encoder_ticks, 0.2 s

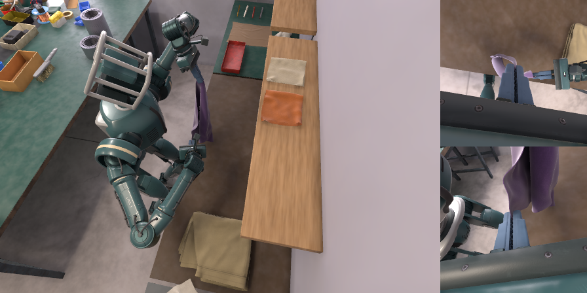R joints 76 56 -69 127 128 -58 -42, 296 -41 993, -28 79 -54, 95 29 -7, 2. L joints 142 36 -77 104 122 -105 -103, 320 108 1245, 41 -12 -91, -4 -99 11, 2. Torso joints 307. Base. Camera 524 -611 1929, -9 52 -85, 99 17 0
2917,2683,1258,3497,3508,1382,1568,2,3666,2459,1168,3227,3441,857,875,2,307,0,0,2048

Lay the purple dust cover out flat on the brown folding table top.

2943,2693,1260,3518,3488,1382,1610,4,3676,2475,1157,3235,3453,851,959,4,307,0,0,2048
